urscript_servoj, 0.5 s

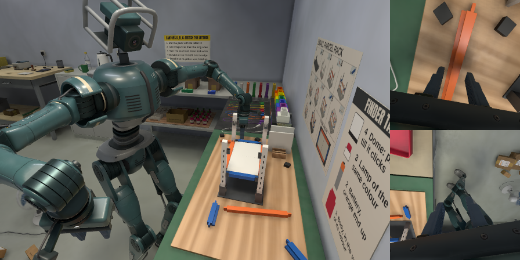R joints 88 69 -81 77 -76 110 -120, 423 -442 238, -27 23 -94, -74 -67 5, 41. L joints 92 85 -115 104 -96 67 -133, 360 458 63, 0 0 -100, 45 -89 0, 41. Torso joints 422. Base. Camera 799 -570 645, -54 72 -45, 81 59 -3
servoj([1.5382, 1.2010, -1.4103, 1.3428, -1.3250, 1.9245, -2.0875]) # right
rq_move(160) # right
servoj([1.5990, 1.4852, -2.0144, 1.8222, -1.6750, 1.1655, -2.3175]) # left
rq_move(161) # left
set_torso([0.422])
set_base([0.000, 0.000, 0.0000])

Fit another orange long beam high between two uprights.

servoj([1.5121, 1.4233, -2.0487, 1.7568, -1.6865, 1.0459, -2.3147]) # left
set_base([0.000, 0.000, 0.0001])
